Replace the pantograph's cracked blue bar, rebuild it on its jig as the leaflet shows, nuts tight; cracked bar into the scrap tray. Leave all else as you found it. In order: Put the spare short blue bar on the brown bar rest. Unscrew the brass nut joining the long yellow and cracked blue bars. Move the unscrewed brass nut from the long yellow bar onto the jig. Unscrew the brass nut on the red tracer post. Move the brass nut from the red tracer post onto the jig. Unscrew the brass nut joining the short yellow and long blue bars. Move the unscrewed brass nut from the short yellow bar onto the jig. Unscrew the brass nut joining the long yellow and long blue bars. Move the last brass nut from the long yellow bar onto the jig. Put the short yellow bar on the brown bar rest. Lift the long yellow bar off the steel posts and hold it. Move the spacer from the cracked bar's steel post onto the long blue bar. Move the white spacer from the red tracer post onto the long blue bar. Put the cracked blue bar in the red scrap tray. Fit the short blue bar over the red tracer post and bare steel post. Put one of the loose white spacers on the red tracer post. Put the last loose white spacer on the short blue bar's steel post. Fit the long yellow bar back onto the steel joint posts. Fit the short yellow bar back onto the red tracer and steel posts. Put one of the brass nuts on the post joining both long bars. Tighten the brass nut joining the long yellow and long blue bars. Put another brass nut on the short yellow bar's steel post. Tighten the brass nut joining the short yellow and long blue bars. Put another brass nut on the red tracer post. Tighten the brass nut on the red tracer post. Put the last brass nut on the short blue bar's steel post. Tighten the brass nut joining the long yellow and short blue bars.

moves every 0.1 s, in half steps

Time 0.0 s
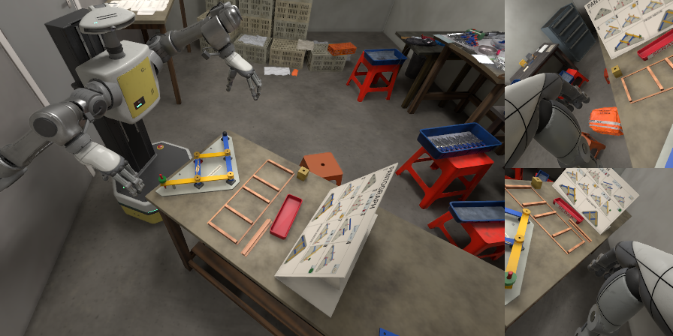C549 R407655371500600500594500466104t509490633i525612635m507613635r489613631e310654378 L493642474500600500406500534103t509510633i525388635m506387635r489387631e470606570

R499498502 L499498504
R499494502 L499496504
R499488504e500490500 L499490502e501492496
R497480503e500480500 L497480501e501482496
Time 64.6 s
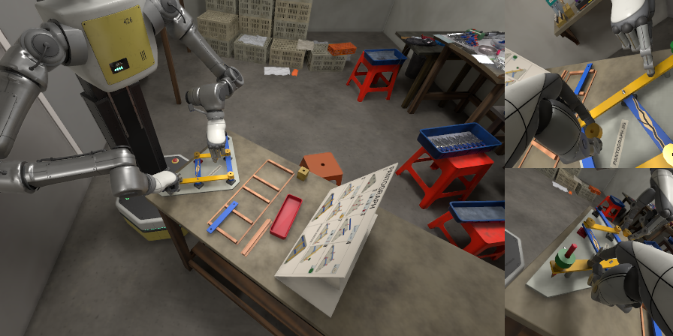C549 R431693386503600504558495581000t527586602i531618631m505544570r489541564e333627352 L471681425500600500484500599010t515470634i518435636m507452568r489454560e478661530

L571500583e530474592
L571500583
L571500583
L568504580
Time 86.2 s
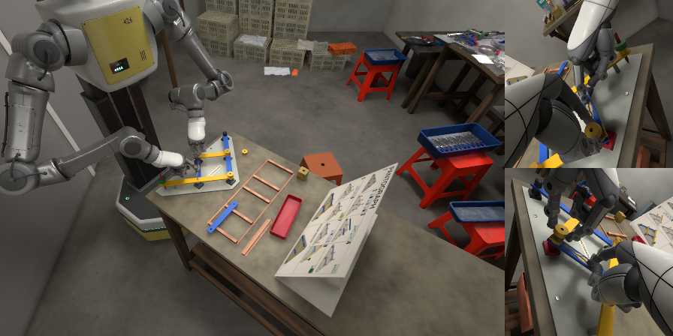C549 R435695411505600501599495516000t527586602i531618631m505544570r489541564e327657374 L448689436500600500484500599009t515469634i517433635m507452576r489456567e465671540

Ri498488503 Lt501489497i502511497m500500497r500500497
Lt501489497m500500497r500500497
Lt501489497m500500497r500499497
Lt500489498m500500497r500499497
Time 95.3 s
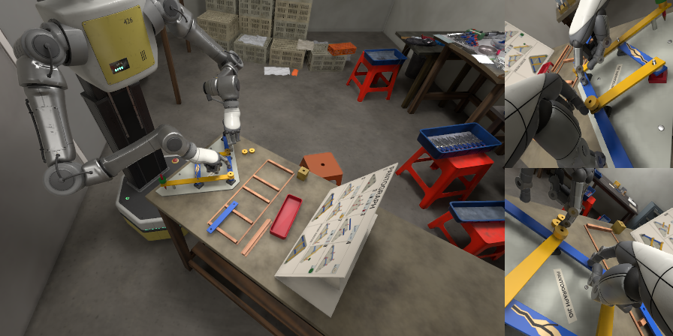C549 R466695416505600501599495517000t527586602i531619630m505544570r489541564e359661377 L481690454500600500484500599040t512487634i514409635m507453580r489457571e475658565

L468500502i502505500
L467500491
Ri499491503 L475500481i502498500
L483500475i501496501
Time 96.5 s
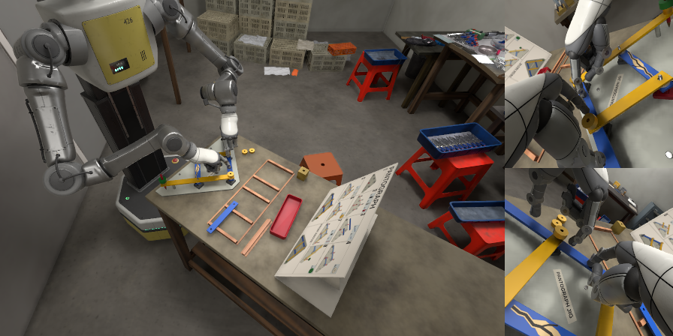C549 R466695416505600501598495517000t527586602i531618631m505544570r489541564e359661377 L479690445500600500484500599040t512487634i516409635m507453580r489457571e476661555

Ri499491503 Li500503500
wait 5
Ri499491502
hold
hold
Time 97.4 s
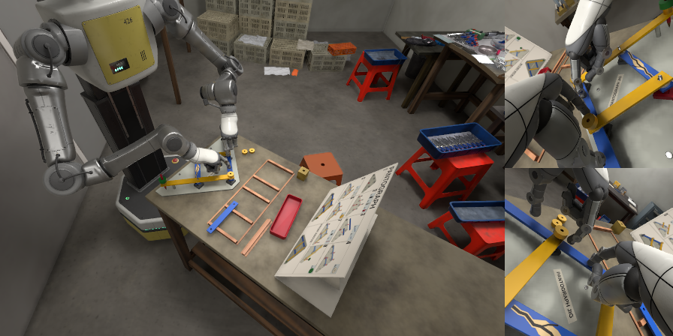C549 R466695416505600501599495516000t527586602i531619631m505544570r489541564e359661377 L479690445500600500484500599039t512487634i516412635m507453580r489457571e476661555

Ri499491503
Ri499490503
hold
Ri499490504
Ri499489504
hold
Ri499490503
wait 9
Ri498490504
hold
hold
Ri499491503
Ri499492503
hold
hold
Ri499493502
hold
hold
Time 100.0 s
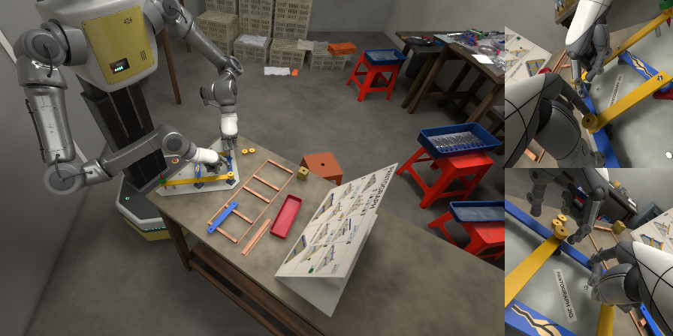C549 R466695416505600501598495517000t527586602i531619631m505544570r489541564e359661377 L479690445500600500484500599039t512487634i516412635m507453580r489457571e476661555

Ri499492502
Ri499491502
hold
Ri499491503
Ri499490503
Ri499490504
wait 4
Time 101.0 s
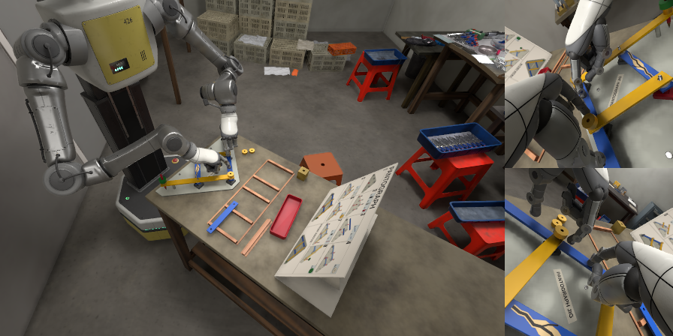C549 R466695416505600501599495516000t527586602i531619631m505544570r489541564e359661377 L479690445500600500484500599039t512487634i516412635m507453580r489457571e476661555

L509498516
L518498529
L517500531
L509502530
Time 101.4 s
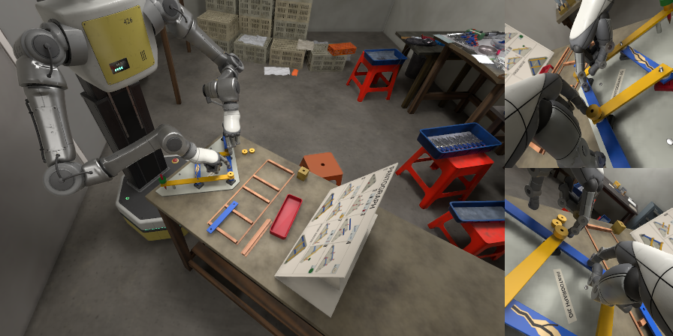C549 R466695416505600501599495516000t527586602i531619631m505544570r489541564e359661377 L482689449500600500484500599040t512487634i516408635m507453580r489457571e477659560

L497500527i500504500
L486500523
L477500518i501504501
L470500509i501503501
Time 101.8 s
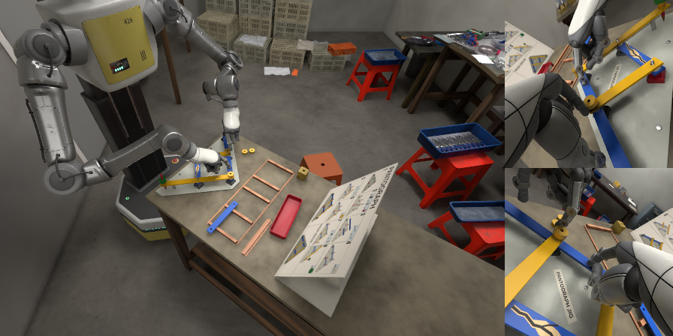C549 R466695416505600501599495516000t527586602i531618631m505544570r489541564e359661377 L481690454500600500483500599039t512487634i515411635m507453580r489457571e475659565

L468500495i502502501
L471502486i502499500
L478502478i501496500
L488500473
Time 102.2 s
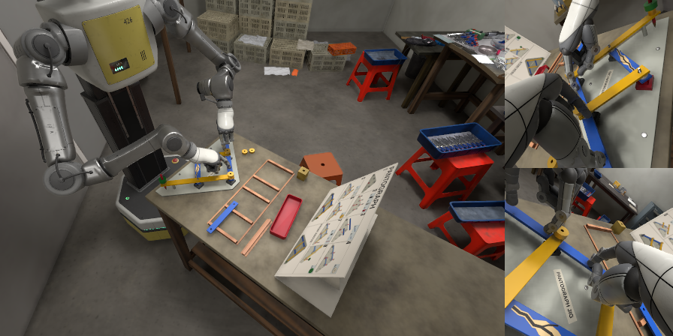C549 R466695416505600501599495516000t527586602i531618631m505544570r489541564e359661377 L475690453500600500484500599036t512487634i517417636m507453580r489457571e473661562

Ri499491503 L501498471i500494500
L515498475i500493500
L522500484i499493499
L530500493i498493499
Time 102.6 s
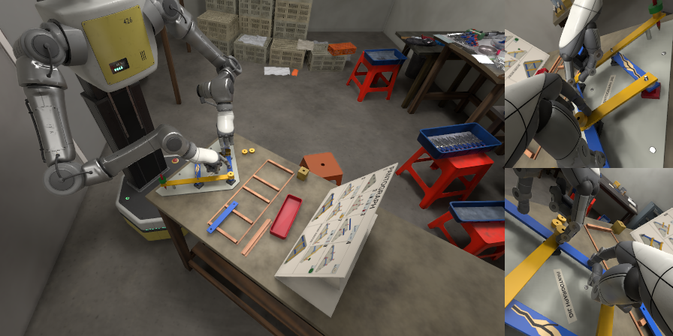C549 R466695416505600501599495516000t527586602i531619631m505544570r489541564e359661377 L476690448500600500484500599039t512487634i518409636m507453580r489457571e475661557

L532500505i498498499
Ri499491502 L527498513i498501500
L518500521i499503500
L510500527i499504500
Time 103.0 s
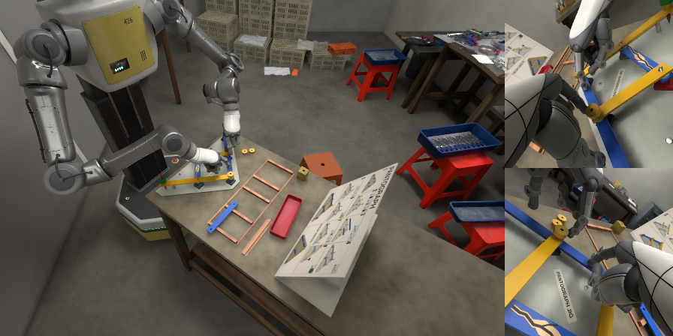C549 R466695416505600501598495517000t527586602i531619631m505544570r489541564e359661377 L481690449500600500484500599041t512487634i516407635m507453580r489457571e477659560

Ri499490503 L497498527i501504501
Ri499489503 L486498523
Ri499489504 L478500516i501503501
L472500507i501501500
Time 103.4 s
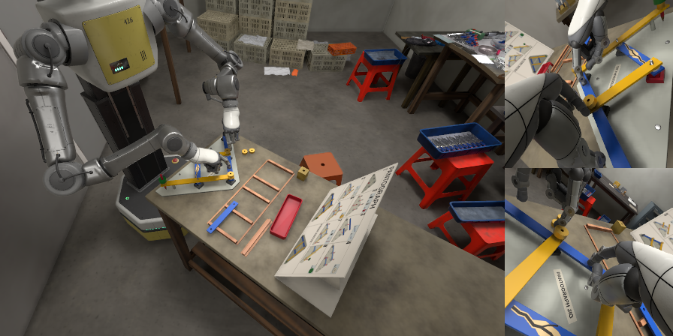C549 R466695416505600501599495516000t527586602i531618630m505544570r489541564e359661377 L480690455500600500484500599038t512487634i516413636m507453580r489457571e475659565

Ri499489504 L470500494
Ri499490504 L471502486
L478500478i501495500
L488500473i500494500
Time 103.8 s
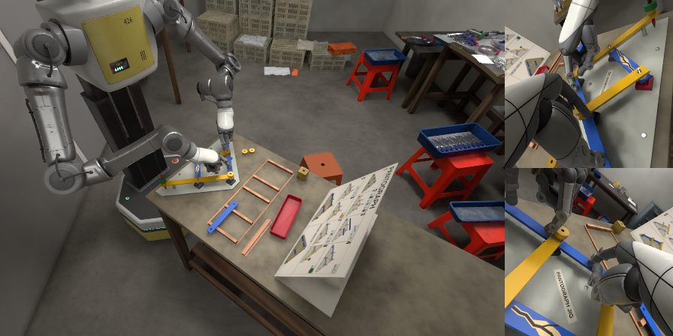C549 R466695416505600501599495516000t527586602i531619631m505544570r489541564e359661377 L474690453500600500484500599036t512487634i517416636m507453580r489457571e473661562

Ri499490503 L503500472i500494500
L515500475i499495500
Ri499490503 L525500477
L530500479
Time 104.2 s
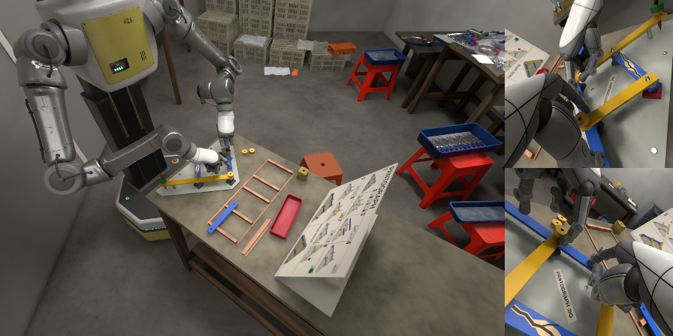C549 R466695416505600501599495516000t527586602i531619631m505544570r489541564e359661377 L476690447500600500484500599040t512487634i517408636m507453580r489457571e475661557

L519498487
L506498496i500502500
L500498500i500503500
hold
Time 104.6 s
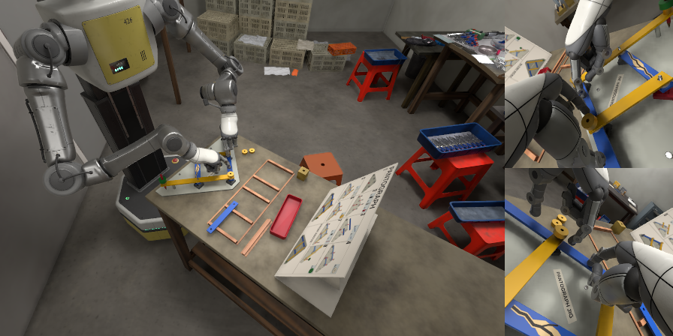C549 R466695416505600501599495516000t527586602i531619631m505544570r489541564e359661377 L479690445500600500484500599039t512487634i517410636m507453580r489457571e476661555

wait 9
Ri499491502
hold
hold
Ri499490503
hold
hold
Ri499490504
hold
Ri498488504
Ri498489504
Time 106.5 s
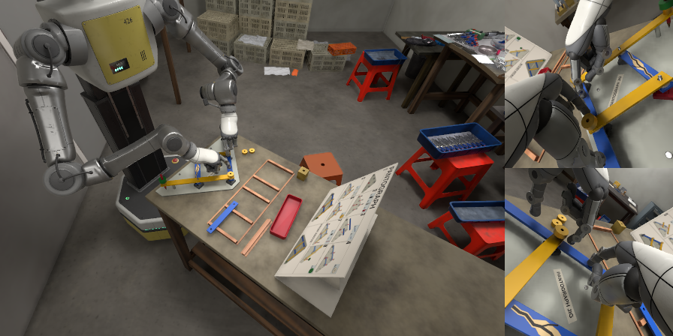C549 R466695416505600501599495516000t527586602i531618631m505544570r489541564e359661377 L479690445500600500484500599039t512487634i516411636m507453580r489457571e476661555

hold
hold
Ri499490503
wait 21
L501498492i500503500
L503498484t501498500i500505500
L503498480i500505500
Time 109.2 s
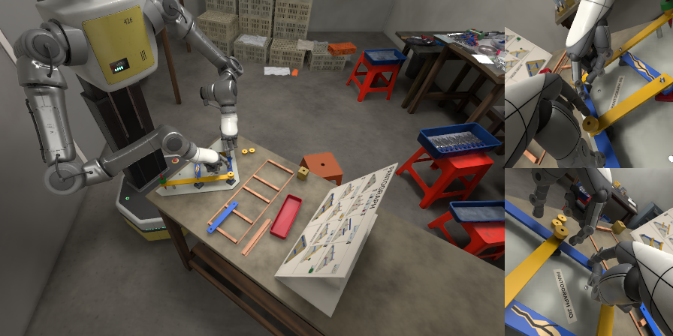C549 R466695416505600501599495516000t527586602i531619631m505544570r489541564e359661377 L479689444500600500484500599037t512487634i516414636m507453580r489457571e477661553

L502498482i500505500
Ri499491503 L501498490t501498500i500505500
Li500505500
Lt501497500i500505500
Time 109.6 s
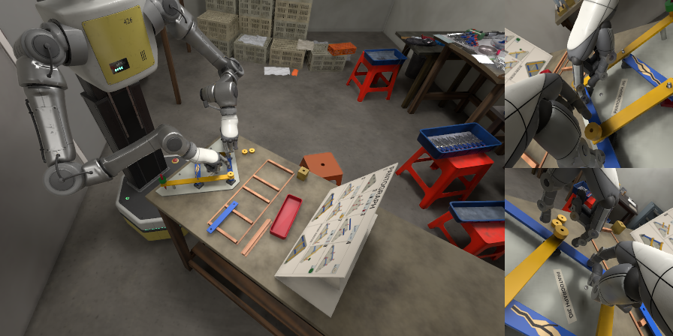C549 R466695416505600501599495517000t527586602i531619631m505544570r489541564e359661377 L480689441500600500484500599032t513485634i517420636m507453580r489457571e477661551

Lt501497500i500505500
Lt501496500i500506500
Lt501496500i500506500
Lt501495500i500506500
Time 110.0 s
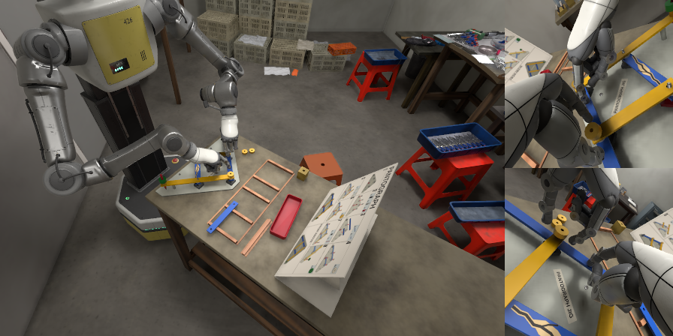C549 R466695416505600501599495516000t527586602i531619631m505544570r489541564e359661377 L480689441500600500484500599024t513481634i517427636m507453580r489457571e477661551

Lt501495500i500506500
Lt501495500i500506500
Lt501495500i500506500
Lt501495500i500501499
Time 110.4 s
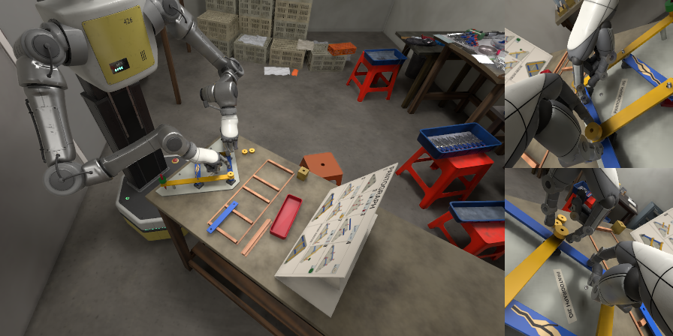C549 R466695416505600501599495516000t527586602i531619631m505544570r489541564e359661377 L480689441500600500484500599016t514475634i516432636m507453580r489457571e477661551

Lt501495500
Lt501495500i500500499
Lt501495500
Lt500498500i500503500
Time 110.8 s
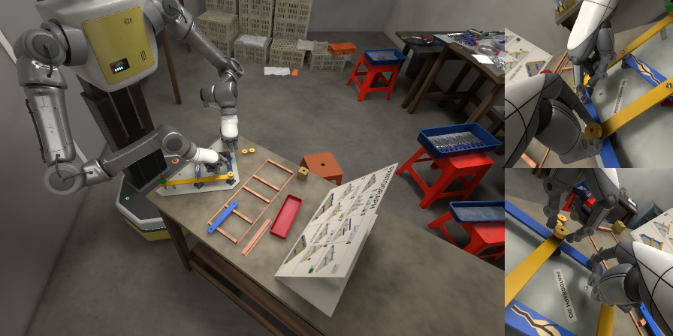C549 R466695416505600501599495516000t527586602i531619631m505544570r489541564e359661377 L480689441500600500484500599011t515470634i516431635m507453580r489457571e477661551

Lt500495498i501507498m500500498r500499498
Lt501492498i502511497m500500496r500500497
Lt501491498r500500497
Lt500490498i501511497m500500497r500500497
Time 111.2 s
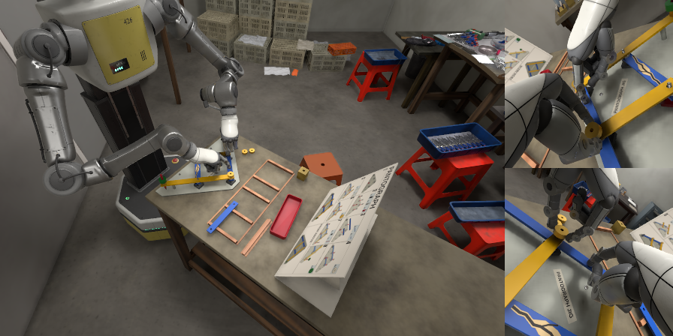C549 R466695416505600501599495516000t527586602i531619631m505544570r489541564e359661377 L480689441500600500484500599010t515469634i517433635m507453577r489457569e477661551

Lt500490498m500500497r500500497
Ri499490502 Lt500489497m500500497r500500497
Lt501489497i502511497m500500497r500500497
L500494500t501489497m500500497r500499497
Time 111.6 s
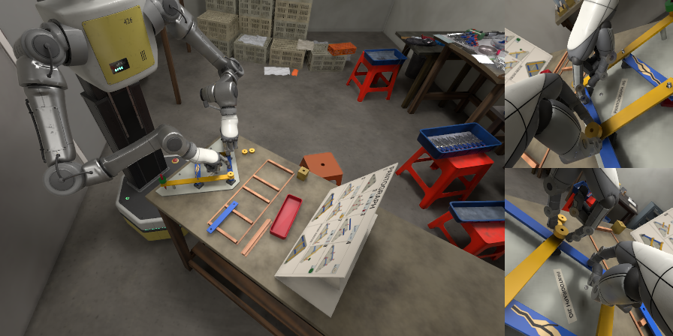C549 R466695416505600501599495516000t527586602i531619630m505544570r489541564e359661377 L480689441500600500484500599010t515469634i517433635m507453573r489456565e477661551

Ri499490503 L500490500t501489497m500500497r500499497
Ri499491503 Lt500490497m500500497r500499497
Lt500490497m500500497r500499498
Ri499491504 Lt500489497m500499497r500499498
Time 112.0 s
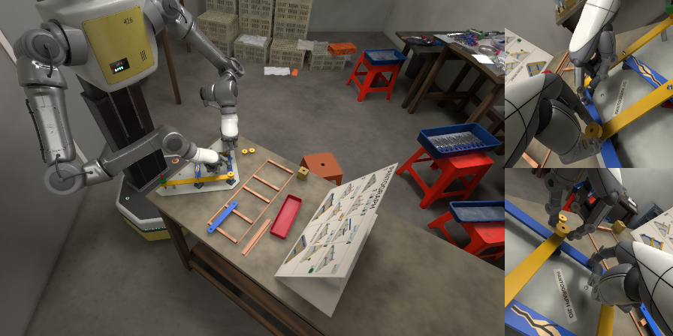C549 R466695416505600501599495516000t527586602i531619630m505544570r489541564e359661377 L480688441500600500484500599010t515469634i517433635m507453570r489455561e477660550

Lt500489498r500498499
Ri499490504 Lt500489498
Ri499489504 Lt500489498
Lt500489497
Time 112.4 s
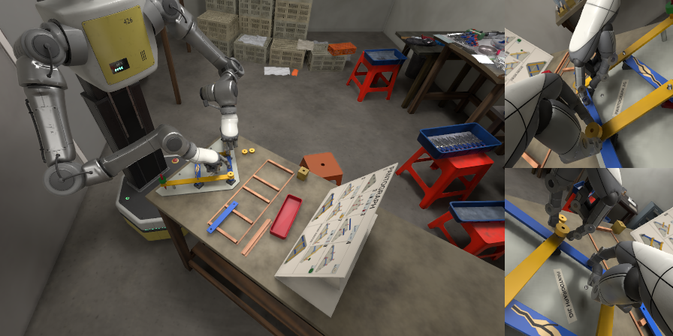C549 R466695416505600501599495516000t527586602i531619631m505544570r489541564e359661377 L480688441500600500484500599010t515469634i517434635m507452568r489453560e477660550

Lt500489497
Lt500489497
Lt500489497
Lt500489497
Lt500489497
Ri499490503 Lt500489497
Lt500489497
Lt500489497
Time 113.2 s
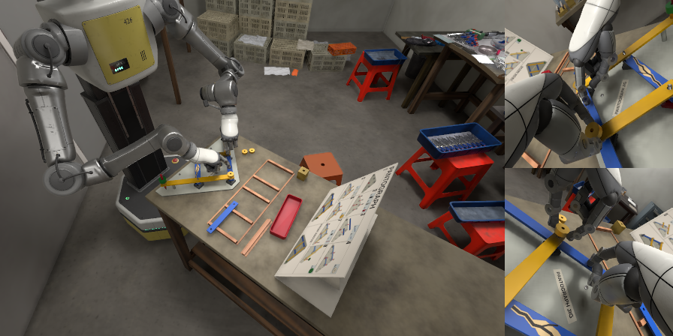C549 R466695416505600501599495516000t527586602i531619631m505544570r489541564e359661377 L480688441500600500484500599010t515469634i517433635m507452568r489453560e477660550

Lt501489497
Lt501489497
L499490502t501489497
L499478502t501489497
L515470494t501489497
L537468483t501489497
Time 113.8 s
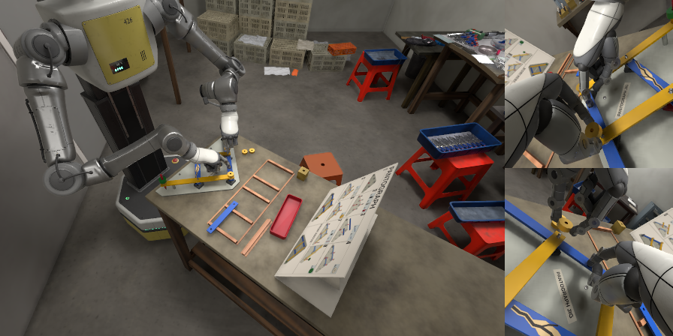C549 R466695416505600501599495516000t527586602i531619631m505544570r489541564e359661377 L481684441500600500484500599010t515469634i517433635m507452568r489453560e479659550

L562478472t501489497
L580492464t501489497
L572520467t501489497
L547556480t501489497
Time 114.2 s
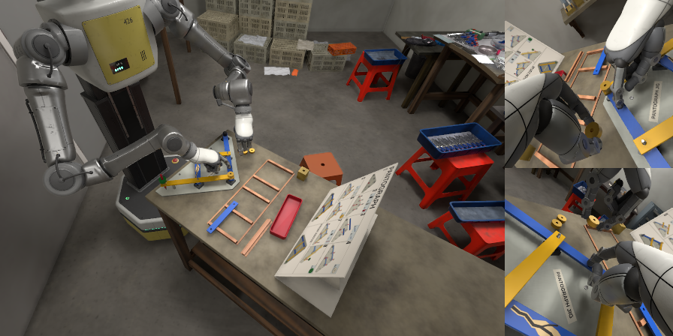C549 R466695416505600501599495516000t527586602i531618631m505544570r489541564e359661377 L495683434499600501484499599010t515469634i517433635m507452568r489453560e486653543

Ri498490503 L522576491t501489498
L507576498
L499560502
L497542503
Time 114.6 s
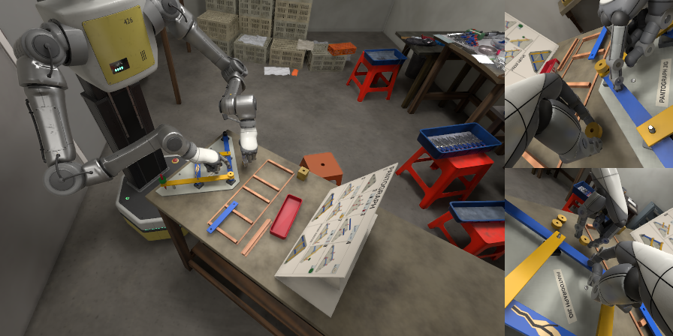C549 R466695416505600501599495516000t527586602i531619631m505544570r489541564e359661377 L498698433499600500484500599010t515469634i517433635m507452568r489453560e481658543

Ri499490503 L499522502
hold
hold
R496514499 Lt501489497
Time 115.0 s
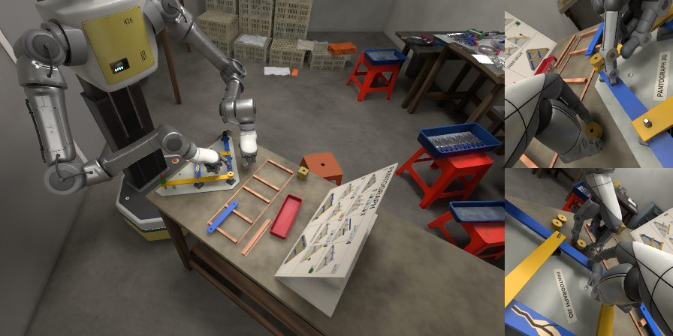C549 R466695416505600501599495516000t527586602i531619631m505544570r489541564e359661377 L498701433500600500484500599010t515469634i517434635m507452568r489453560e480659543

R496502499 Lt500495499i500505499
R496486499 Lt500501500i500499500
R496456499
R493430496 L497498501
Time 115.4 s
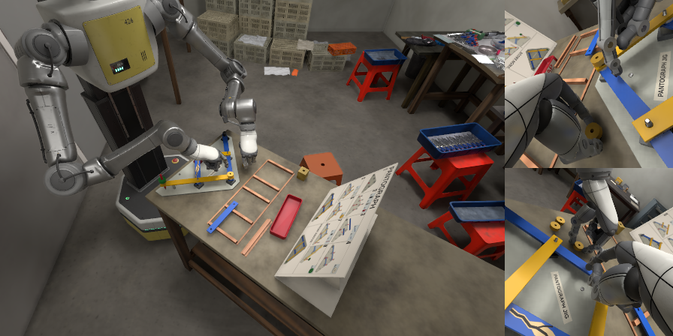C549 R466689415501600500599499516000t527586602i530609634m505544570r489541564e362659375 L499701433500600500484500599013t515471634i517433635m507452568r489453560e480659544

R474434478i501506498 L497486501t500501500i500499500
R451454456i501509497 L497468501t500501500i500498500
R436478438 L498438499t499505500i500494500m500500501r500501501
R435500436i500504499 L496420494t499507500i500490500m500501506r500502505
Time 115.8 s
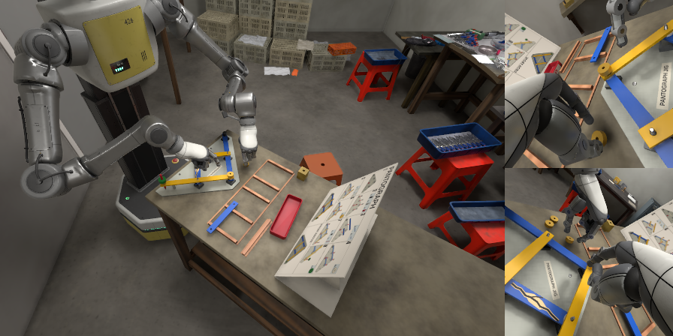C549 R457681407501600500599499516000t527586602i531617631m505544570r489541564e354652368 L498694433500600500484500599015t515473634i517430635m507452568r489453561e482657544

R454528455 L482418477t498509500i499489500r500501506
R478550478i500501500 L464432456t498510500i499489500m499500506r500501506
R492554493 L450458435t498510500i499489500m499500506r500501505
R496544501 L443486424i500492500m499500506r500502505
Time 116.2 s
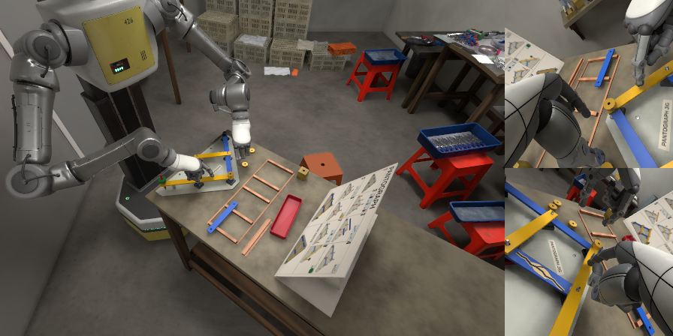C549 R451691401500600500599500516000t527586602i531619631m505544570r489541564e344652367 L490680422500600500484500599036t513486635i516414636m507453577r489456569e486654533

R497532501 L452518437t499503500
R499522502 L465540459m500500502
R499520502 L484546480
R499518502i500497501 L496536494t500499499
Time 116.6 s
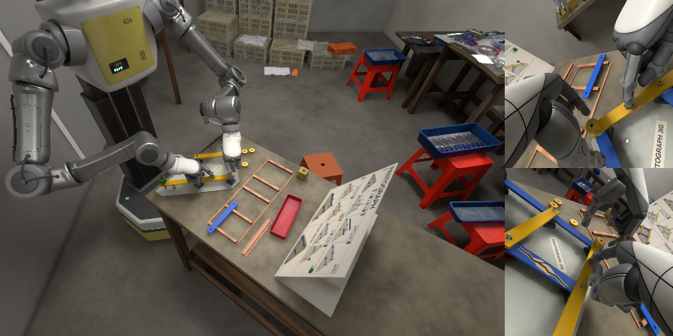C549 R451693401504600501599496516000t527586602i531622630m505544570r489541564e342654369 L484688413500600501484499599039t512488635i516411636m506453580r489457571e481657523

Ri500496502 L502522501
Ri500495502
R499514502 L501500503
Ri499494502
hold
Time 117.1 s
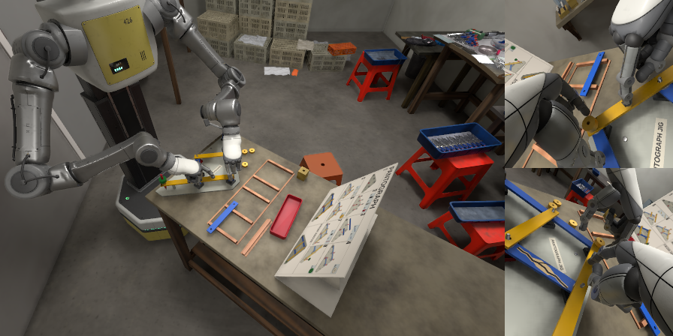C549 R451693401505600501599495516000t527586602i531621630m505544570r489541564e341654369 L484690413500600500484500599038t513487634i516411636m506453580r489457571e480658524

Ri499493503
L501498503
Ri499493503
Ri499492503
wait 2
Ri499491503 L511500516
L519500532
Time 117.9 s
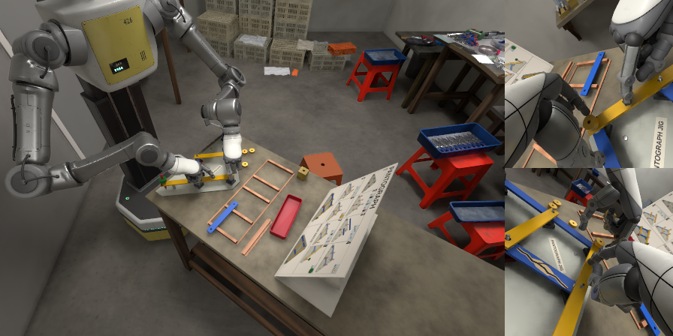C549 R451693401505600501599495516000t527586602i531621630m505544570r489541564e341654369 L485689415500600500484500599038t513487634i516411636m506453580r489457571e480658525

L518500535
Ri499490504 L511500531
L497500528i500505500
L485500525
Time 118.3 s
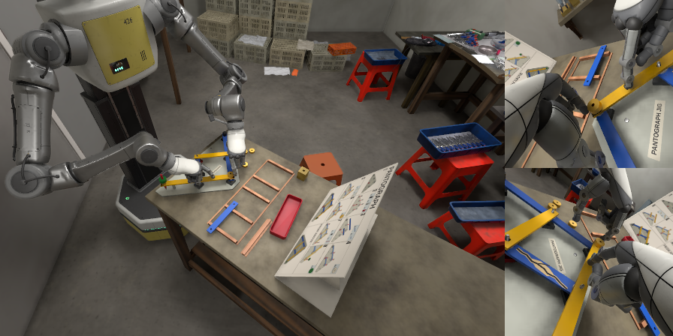C549 R451693401505600501599495516000t527586602i531620631m505544570r489541564e341654369 L487690420500600500484500599040t513487634i515408635m506453580r489457571e481658532

Ri499490503 L477500518i501506500
L472500507i502503500
L468500495
L471500486
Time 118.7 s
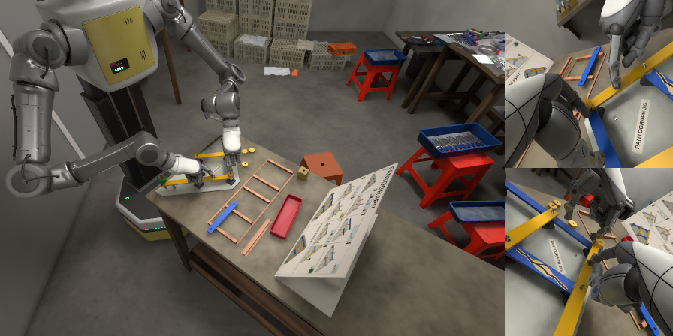C549 R451693401505600501599495516000t527586602i531619631m505544570r489541564e341654369 L482690423500600500483500599036t512487634i516416635m506453580r489457571e479660533

L478500478i501497500
L487500475i500495500
Ri499489504 L502500475i500494500
L514500477i499494500
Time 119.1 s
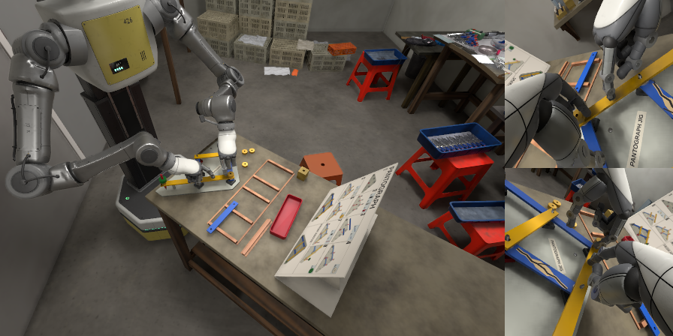C549 R451693401505600501599495516000t527586602i531620631m505544570r489541564e341655369 L479690418500600500484500599037t513487634i517414635m506453580r489457571e478661528

L524498485i499495500
Ri499488504 L532498494
L534500505i498499500
Ri498488504 L528500516
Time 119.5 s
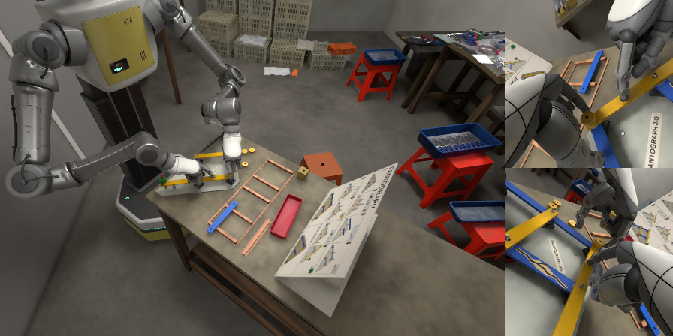C549 R451693401505600501599495516000t527586602i532620631m505544570r489541564e341654369 L485690416500600500484500599040t513487634i517407635m506453580r489457571e480658527

Ri498488504 L520498523i499503500
Ri498488503 L510498527i499504500
L497500527i500505500
Ri498488503 L487500525i500505500
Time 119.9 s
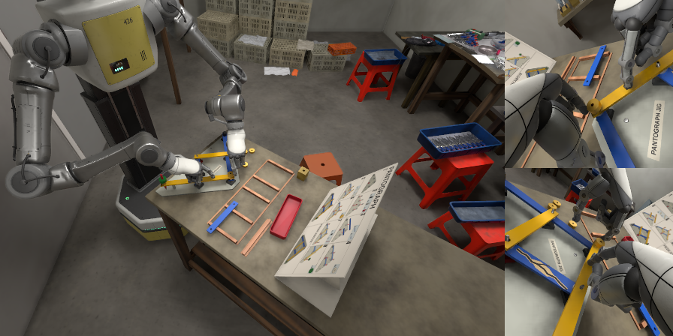C549 R452693401505600501599495516000t527586602i531619631m505544570r489541564e341654369 L487690421500600500484500599040t512487634i515408635m506453580r489457571e481658532

L477500518i501505500
Ri498487504 L470500509i502505501
L467500497
Ri499487504 L471500486
